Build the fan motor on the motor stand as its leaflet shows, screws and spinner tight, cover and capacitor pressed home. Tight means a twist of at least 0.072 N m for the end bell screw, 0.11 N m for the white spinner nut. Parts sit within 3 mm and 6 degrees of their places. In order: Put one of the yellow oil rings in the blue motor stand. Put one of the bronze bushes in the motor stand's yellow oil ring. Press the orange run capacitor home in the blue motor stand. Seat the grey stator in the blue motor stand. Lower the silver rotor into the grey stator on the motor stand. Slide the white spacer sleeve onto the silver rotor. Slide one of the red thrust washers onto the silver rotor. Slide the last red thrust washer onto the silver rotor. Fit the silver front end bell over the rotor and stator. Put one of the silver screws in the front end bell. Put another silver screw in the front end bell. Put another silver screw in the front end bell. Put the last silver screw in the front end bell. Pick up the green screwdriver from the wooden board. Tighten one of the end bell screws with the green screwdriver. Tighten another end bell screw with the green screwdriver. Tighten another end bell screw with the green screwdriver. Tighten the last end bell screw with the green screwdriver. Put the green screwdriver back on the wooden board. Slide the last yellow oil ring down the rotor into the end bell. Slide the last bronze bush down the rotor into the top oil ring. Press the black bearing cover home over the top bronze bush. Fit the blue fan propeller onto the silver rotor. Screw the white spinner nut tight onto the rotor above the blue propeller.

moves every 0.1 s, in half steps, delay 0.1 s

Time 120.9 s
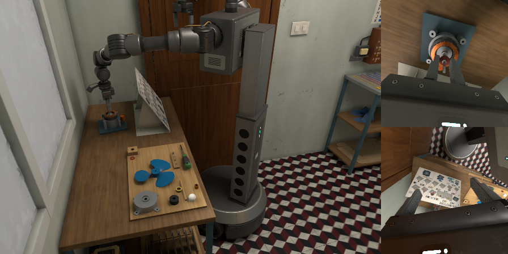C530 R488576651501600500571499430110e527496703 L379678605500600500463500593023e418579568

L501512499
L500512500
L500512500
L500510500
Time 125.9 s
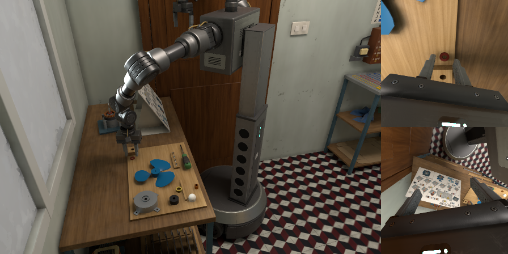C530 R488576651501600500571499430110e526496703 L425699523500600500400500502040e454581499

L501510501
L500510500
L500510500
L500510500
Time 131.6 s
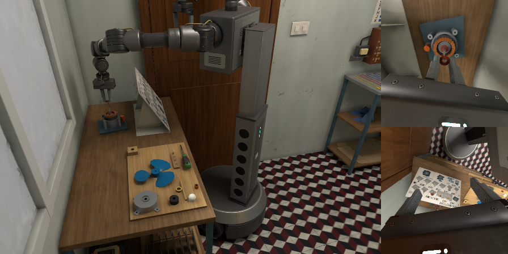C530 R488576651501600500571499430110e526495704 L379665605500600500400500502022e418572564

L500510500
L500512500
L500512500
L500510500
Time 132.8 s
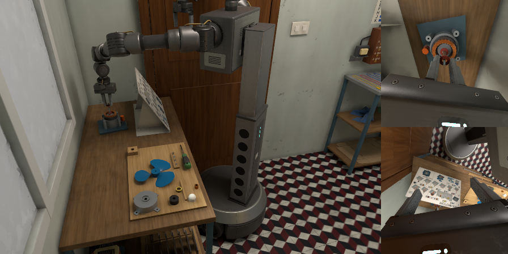C530 R488576651501600500571499430110e526495704 L379672605500600500400500502022e418576565

L500512500
L501512501
L501510501
L500508500
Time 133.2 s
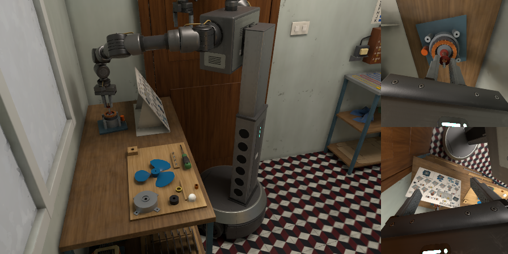C530 R488576651501600500571499430110e526495704 L379674605500600500400500502022e418578566

L500506500
L501504499
L500504500
L500504500
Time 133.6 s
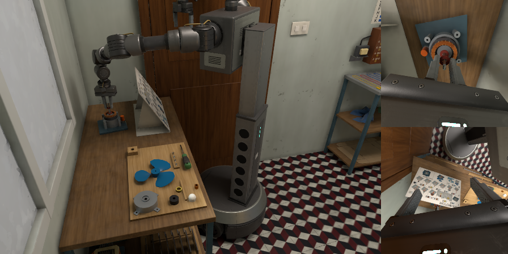C530 R488576651501600500571499430110e526495704 L379675605500600500400500502022e418578566

L500506500
L500508500
L500510500
L500512500
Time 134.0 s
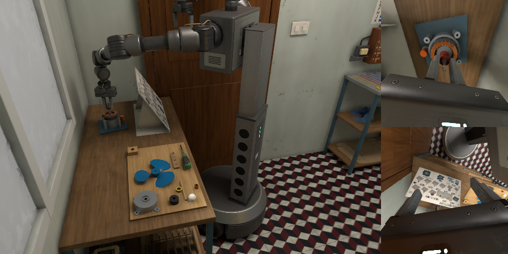C530 R488576651501600500571499430110e526495704 L379677605500600500400500502022e418579567

L500512500
L501510501
L501510501
L500510500
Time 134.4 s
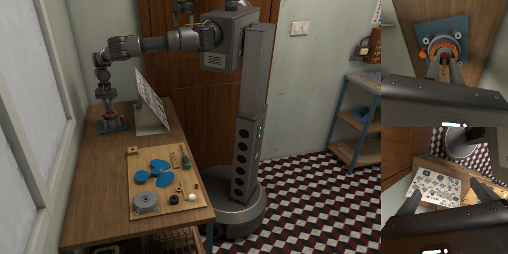C530 R488576651501600500571499430110e526495704 L379679605500600500400500502022e418581567

L501512499
L501512499
L500512500
L500510500
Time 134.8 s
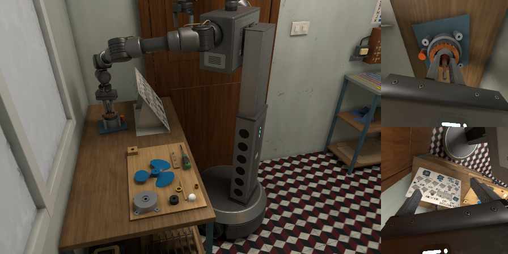C530 R488576651501600500571499430110e526495704 L379682605500600500400500502022e418582568

L500508500
hold
hold
L501500501
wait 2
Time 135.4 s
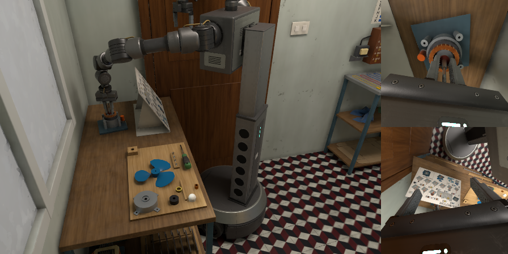C530 R488576651501600500571499430110e526495704 L379683605500600500400500502022e418583568

hold
L500500500500500500510
hold
hold
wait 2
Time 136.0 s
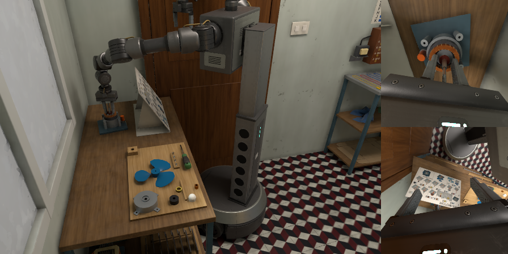C530 R488576651501600500571499430110e526495704 L379683605500600500400500502032e418583568

hold
L501476499
L502452496500500500540
L503420494500500500540e497442476
L509408486500500500540
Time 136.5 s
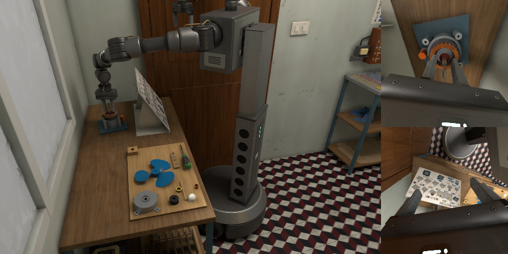C530 R488576651501600500571499430110e526495704 L379677604500600500400500502037e418578565

L517416468500498500540
L527446443499498499540
L535492422499498499535
L541528411499496499500
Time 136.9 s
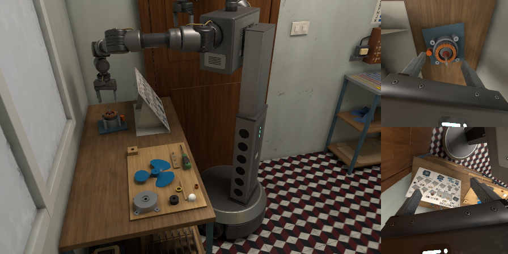C530 R488576651501600500571499430110e526496704 L383663597499600500400499501095e420570552

L544550409
L544556411501496499500
L542558413
L542558413500496500500
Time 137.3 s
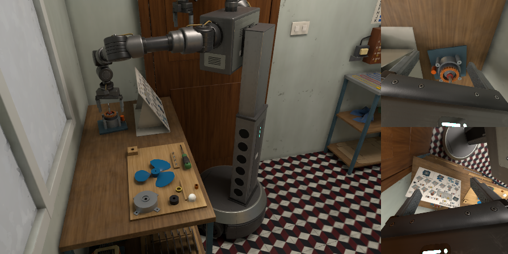C530 R488576651501600500571499430110e526496704 L393674576500600500400500498108e426575534

L544552411500496500500e534514434
L545548407500496500500e539510432
L546534404500496500500
L549524402500496500500
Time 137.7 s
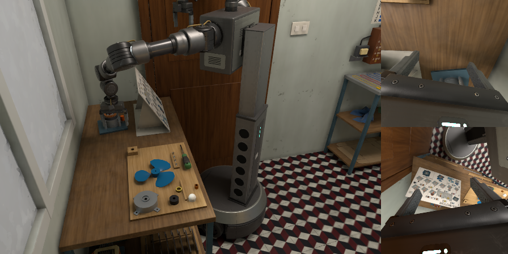C530 R488576651501600500571499430110e526496703 L401683560500600500400500496108e434578520

L549512402500496500500
L549508399500496500500
L550502398500496500500
L550500398500496500500
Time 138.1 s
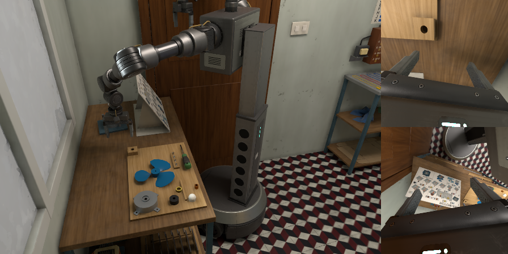C530 R488576651501600500571499430110e526496703 L410686540500600500400500493108e447578505

L550500398500496500500
L549500399500496500500
L549498399500496500500
L549498399500494500500
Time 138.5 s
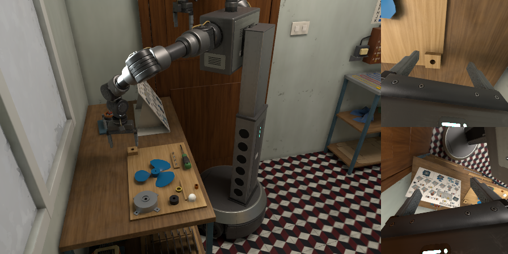C530 R488576651501600500571499430110e526496703 L420686519500600500400500490108e462577493

L549500399e571496462
L549500399500496500500e571496465
L547500397500496500500e565496471
L550500398499496499500e558492477
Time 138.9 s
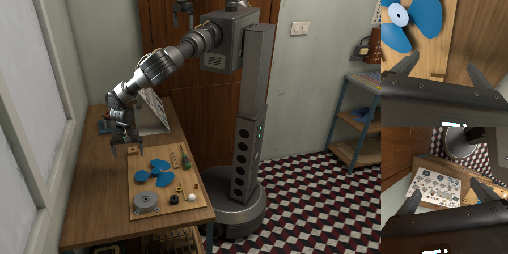C530 R488576651501600500571499430110e526496704 L431686496500600501401500487108e476575486

L550500398500496500500e555494480
L549498399499494501500
L549498399
L550500398500496500500
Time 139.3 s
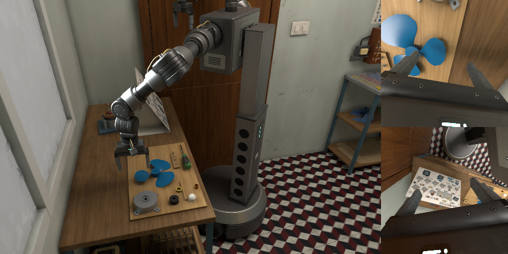C530 R488576651501600500571499430110e526496703 L440686478500600500401500484108e486574482

L549500399500496500500
L547502400
L543510410499496499500
L536518427
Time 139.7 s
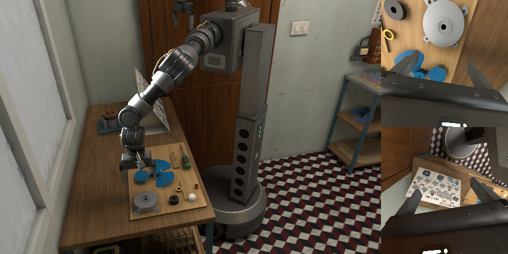C530 R488576651501600500571499430110e526496703 L450686458500600500402500482108e488574482

L524524452499498501500e496524501
L513524472499498501500e497528500
L505516487
hold
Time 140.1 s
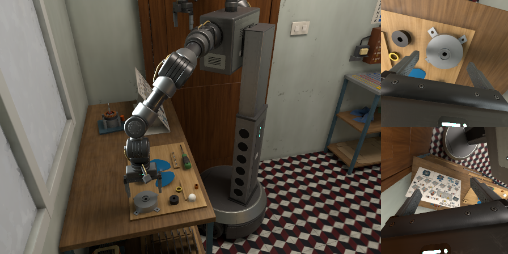C530 R488576651501600500571499430110e526496703 L454691448500600500402500480108e487578482

L501500501
hold
hold
hold
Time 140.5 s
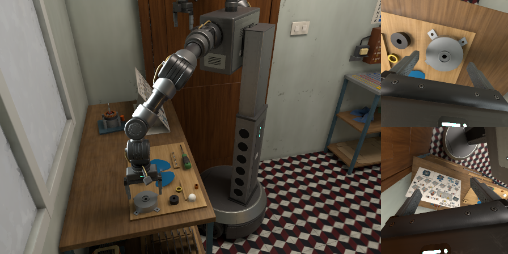C530 R488576651501600500571499430110e526496703 L454691448500600500402500480108e487578482

L500512497e514530501
L499524496e527568503
L499530499e528586507
L501530501e515576511
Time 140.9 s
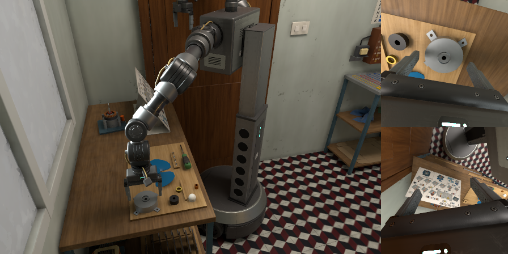C530 R488576651501600500571499430110e526496703 L454694448500600500402499480108e491589482

L503526503e507556510
L501520504e502538509
L500512503e500522506
hold
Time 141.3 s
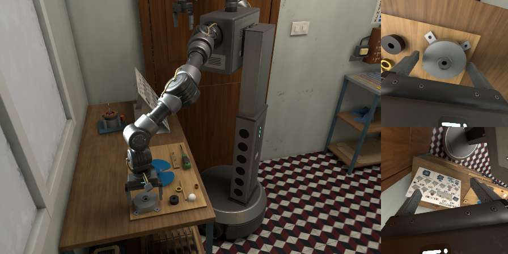C530 R488576651501600500571499430110e526496703 L454699448500600500402500480108e492598484

hold
hold
L500500500500500500474
hold
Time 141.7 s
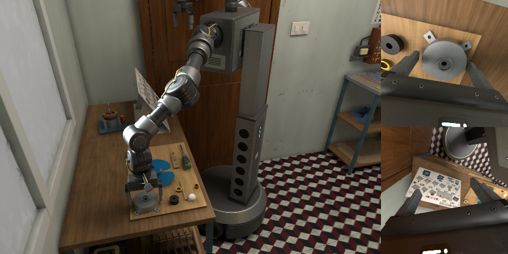C530 R488576651501600500571499430110e526496703 L454700448500600500402500480097e492598484

hold
hold
hold
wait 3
L497480511
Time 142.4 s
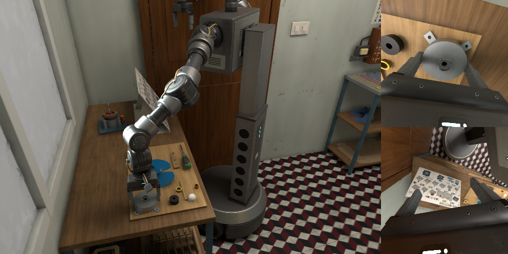C530 R488576651501600500571499430110e526496703 L454700448500600500402500480091e492598484

L490460525500498500500
L479444546
L470440568500498500500
L459456589500498500500
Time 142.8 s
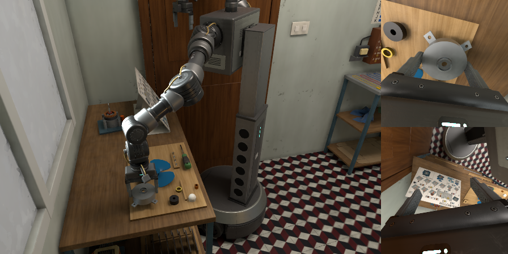C530 R488576650501600500571499430110e526496703 L450690456500600499402500479091e497592482

L453480600
L450496605503496500500e481514506
L450498605e473516509
L450498605500496500500e454500509
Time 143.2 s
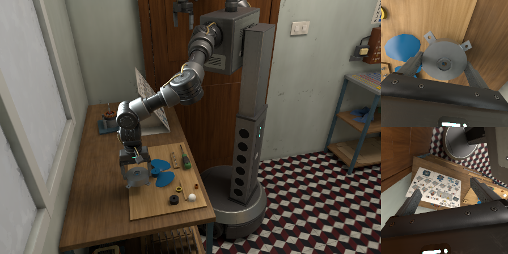C530 R488576650501600500571499430110e526496703 L439688479500600500403500476091e495593483

L450498605500498500500e444488510
L451498607e434484514
L450498605503496500500e420470519
L450498605e404446525
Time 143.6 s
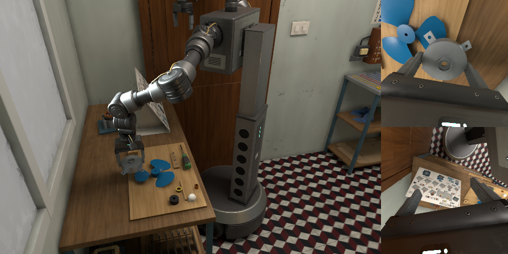C530 R488576651501600500571499430110e526496703 L430688498500600499403500474091e482590485

L450498605500496500500e386432538
L452498605500498500500e386438550
L450496608e391452561
L451494607503498500500e406472563
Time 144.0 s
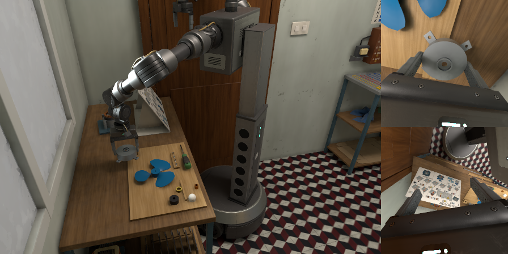C530 R488576651501600500571499430110e526496703 L420688519500600499404500472091e459578495

Re504502499 L451488607503496500500e419490563
Re503498500 L451478604500496500500e435502556
L454470601e446506554
L454458598500498500500
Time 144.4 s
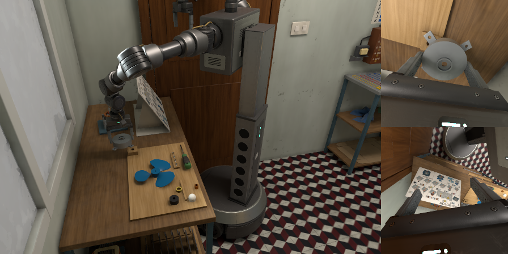C530 R488576651501600500571499430110e527496703 L410684540500600499405500470091e445577507

L456448594
L456440591501496501500
L457436590
L457436590500498500500
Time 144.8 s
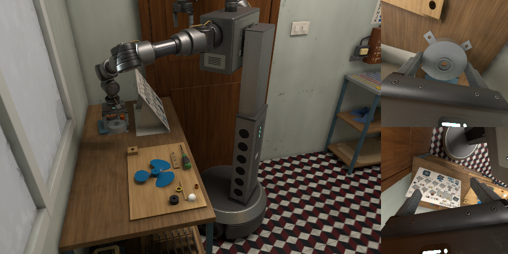C530 R488576651501600500571499430110e526495703 L401673559500600500405500468091e435574518

Re501500501 L457438590500498500500e451464574
L456440591500496500500e455458579
L455444593
L454456596500498500500
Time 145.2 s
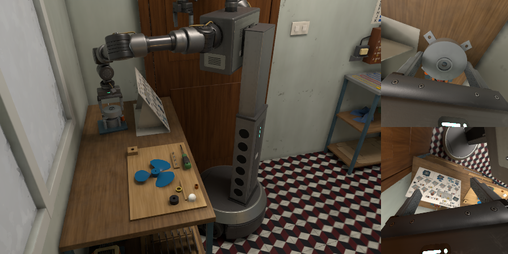C530 R488576651501600500571499430110e527495703 L392661577500600500406500466091e426567533

L454468598500498500500
L453486603500496500500
L454502598
L462522580
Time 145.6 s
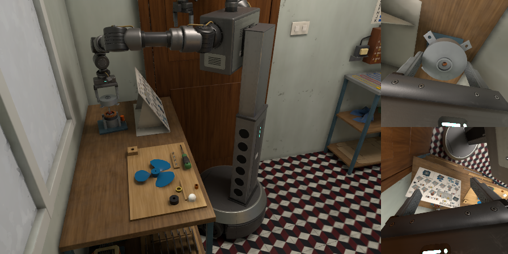C530 R488576651501600500571499430110e527495703 L382658600500600500407500464091e419566554

L473534557
L487536528
L497528508
L500518497501498501500
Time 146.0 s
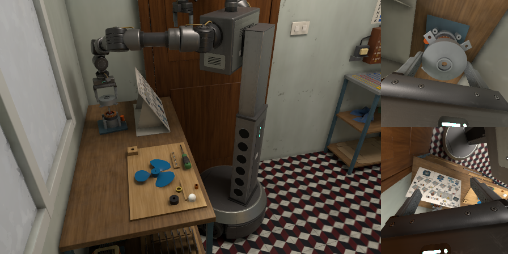C530 R488576651501600500571499430110e527495703 L379665605500600500407500464091e418571564

L502512496
L500510500
L500510503
hold
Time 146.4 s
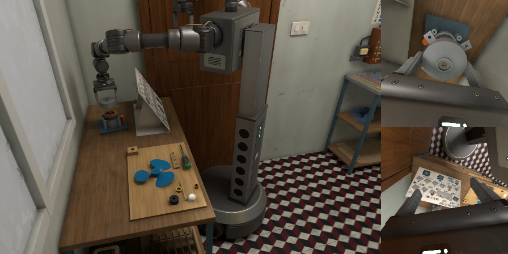C530 R488576651501600500571499430110e527495703 L379667605500600500407500464091e418573564

hold
hold
hold
L501504499
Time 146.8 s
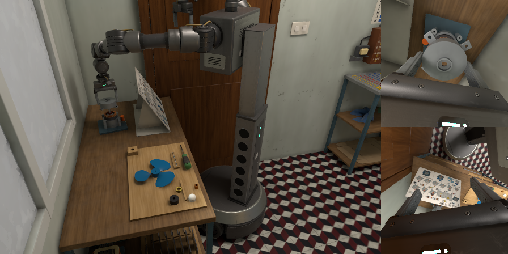C530 R488576651501600500571499430110e527495703 L379667605500600500407500464091e418573564

L501508499
L500512500
L500510500
L500510500
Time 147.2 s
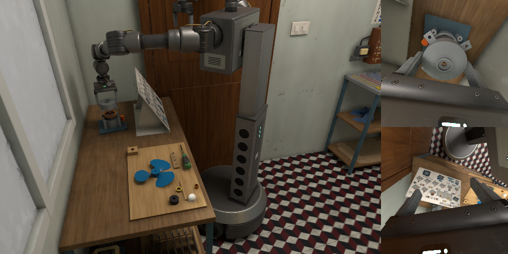C530 R488576651501600500571499430110e527495703 L379669605500600500407500464091e418574565

L500510500
L501510501
L501512501
L501512501e498498507
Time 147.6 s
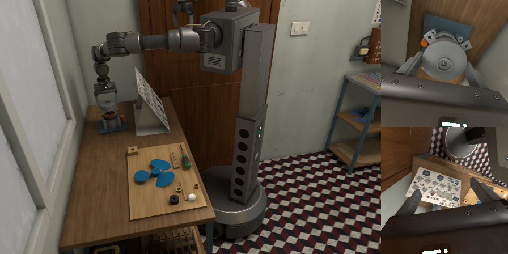C530 R488576651501600500571499430110e527495703 L379672605500600500407500464091e418576565

L500512500e500500506
L500508500
L503510500
L501510501
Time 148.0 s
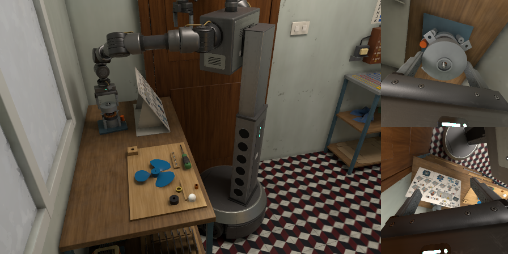C530 R488576651501600500571499430110e527496703 L379674605500600500407500464091e418576566

L500512500
L500510500
L500510500
L500510500
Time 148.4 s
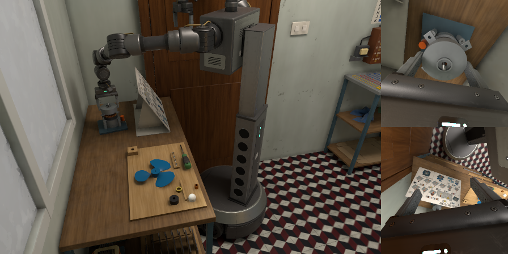C530 R488576651501600500571499430110e527495703 L379677605500600500407500464091e418578567

L500510500
L501508499
L503506500
L500506500
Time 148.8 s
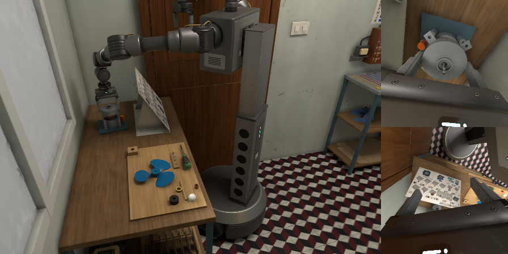C530 R488576651501600500571499430110e527495703 L379679605500600500407500464091e418579567

L500508500
L500510500
L501510501
L501510501
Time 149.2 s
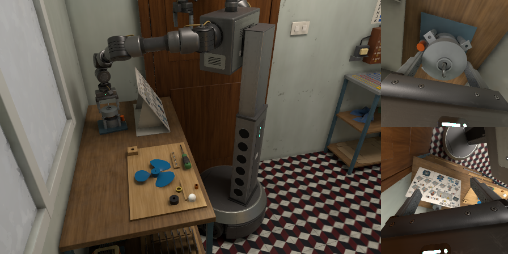C530 R488576651501600500571499430110e527495703 L379681605500600500407500464091e418581568

L501510501
L500508500
L500506500
L500506500
